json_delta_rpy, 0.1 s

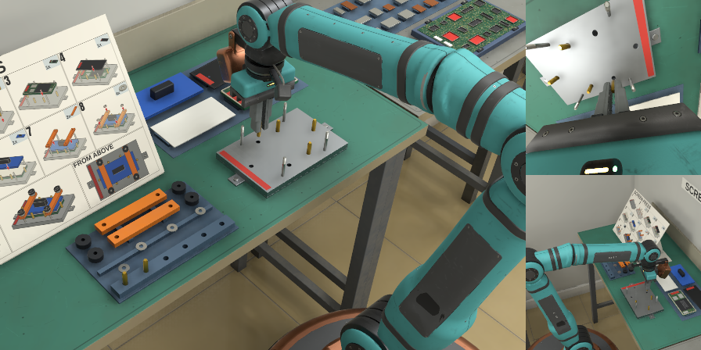R 442 42 57, 0 0 -100, 0 100 0, 7. Camera -451 742 984, 57 -46 -68, -58 -81 6

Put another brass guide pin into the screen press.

{"arm": {"position": {"x": 0.1, "y": -0.2, "z": -5.2}, "grip": 0.00}}
